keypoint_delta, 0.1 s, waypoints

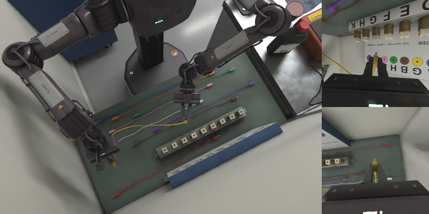R -192 915 -9, 18 91 -38, -91 0 -41, 12. L 104 984 159, -4 32 -95, 100 -7 -7, 12. Base. Camera 1143, 0 98 22, 100 0 0

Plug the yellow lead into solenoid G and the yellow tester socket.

R503500497491500498513500506 L498520473492482496516478492 B500500500
